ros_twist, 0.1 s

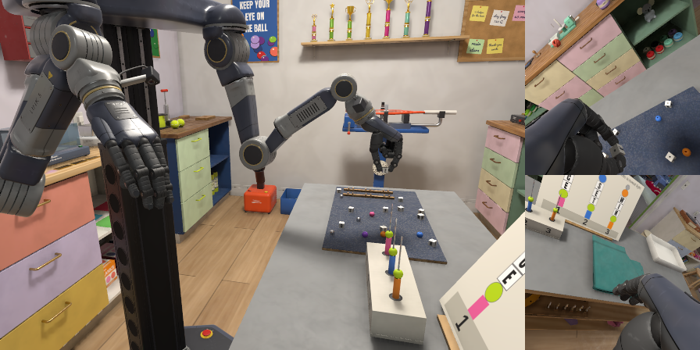R 355 -240 250, 0 0 -100, 100 0 0, 96, tips 15 -12 123, 21 106 124, 4 106 125, -13 107 122, -28 104 102. L 495 376 179, 0 0 -100, -84 -55 0, 3, tips 15 -35 125, 15 -62 125, 7 -44 73, -10 -40 64, -21 -39 58. Base. Camera 826 -493 412, -64 72 -28, 75 66 -2

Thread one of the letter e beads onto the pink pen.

right_twist: {linear: {x: 0.000, y: 0.000, z: 0.000}, angular: {x: 0.00, y: 0.00, z: 0.00}}
right_gripper: {position: 0.096}
right_thumb: {thumb_x: 0.000, thumb_y: 0.000, thumb_z: 0.000}
right_index: {index_x: 0.000, index_y: 0.000, index_z: 0.000}
right_middle: {middle_x: 0.000, middle_y: 0.000, middle_z: 0.000}
right_ring: {ring_x: 0.000, ring_y: 0.000, ring_z: 0.000}
right_little: {little_x: 0.000, little_y: 0.000, little_z: 0.000}
left_twist: {linear: {x: 0.091, y: -0.203, z: 0.074}, angular: {x: 0.02, y: 0.01, z: -0.11}}
left_gripper: {position: 0.000}
left_thumb: {thumb_x: 0.000, thumb_y: 0.000, thumb_z: 0.000}
left_index: {index_x: 0.000, index_y: 0.000, index_z: 0.000}
left_middle: {middle_x: 0.000, middle_y: 0.000, middle_z: 0.000}
left_ring: {ring_x: 0.000, ring_y: 0.000, ring_z: 0.000}
left_little: {little_x: 0.000, little_y: 0.000, little_z: 0.000}
cmd_vel: {linear: {x: 0.000, y: 0.000}, angular: {z: 0.00}}
